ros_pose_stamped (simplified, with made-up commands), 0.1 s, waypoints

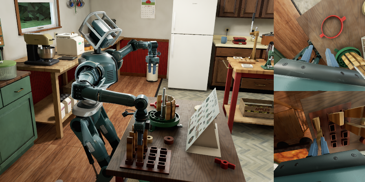R 428 -530 148, 0 -1 -100, -1 100 -1, 11. L 360 289 282, 1 0 -100, 74 -68 1, 44. Base. Camera 616 -1592 799, -18 92 -34, 98 20 2
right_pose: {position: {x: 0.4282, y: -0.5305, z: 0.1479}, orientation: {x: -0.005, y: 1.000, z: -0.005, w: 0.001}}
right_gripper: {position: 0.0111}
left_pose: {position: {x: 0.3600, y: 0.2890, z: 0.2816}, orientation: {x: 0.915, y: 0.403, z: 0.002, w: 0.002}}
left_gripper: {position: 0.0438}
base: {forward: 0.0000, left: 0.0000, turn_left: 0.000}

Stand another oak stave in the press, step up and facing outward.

right_pose: {position: {x: 0.4282, y: -0.5305, z: 0.1549}, orientation: {x: -0.009, y: 1.000, z: -0.005, w: 0.002}}
right_gripper: {position: 0.0002}
left_pose: {position: {x: 0.3602, y: 0.2883, z: 0.2811}, orientation: {x: 0.915, y: 0.403, z: 0.002, w: 0.002}}
base: {forward: -0.0001, left: 0.0000, turn_left: -0.001}
